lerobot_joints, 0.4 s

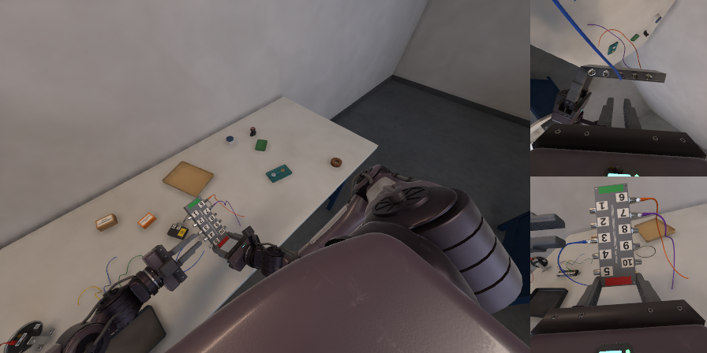R joints 30 48 -108 108 53 -26 56, 401 -84 175, 82 37 -45, 31 -93 -20, 60. L joints 43 54 -94 106 8 17 5, 414 -12 271, 30 -93 -21, 77 10 63, 18. Torso joints 941. Camera 116 -45 846, 50 -38 -78, -60 -80 0
{"right_j1.pos": 29.6, "right_j2.pos": 48.3, "right_j3.pos": -107.9, "right_j4.pos": 107.6, "right_j5.pos": 53.4, "right_j6.pos": -25.7, "right_j7.pos": 55.8, "right_grip.pos": 54, "left_j1.pos": 42.6, "left_j2.pos": 53.6, "left_j3.pos": -94.1, "left_j4.pos": 106.3, "left_j5.pos": 8.5, "left_j6.pos": 16.5, "left_j7.pos": 4.9, "left_grip.pos": 16, "t1.pos": 941.1}

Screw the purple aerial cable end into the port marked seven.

{"right_j1.pos": 29.0, "right_j2.pos": 47.7, "right_j3.pos": -107.8, "right_j4.pos": 107.4, "right_j5.pos": 54.9, "right_j6.pos": -25.5, "right_j7.pos": 55.2, "right_grip.pos": 45, "left_j1.pos": 42.2, "left_j2.pos": 49.7, "left_j3.pos": -93.7, "left_j4.pos": 101.4, "left_j5.pos": 8.4, "left_j6.pos": 17.3, "left_j7.pos": 5.0, "left_grip.pos": 16, "t1.pos": 941.2}
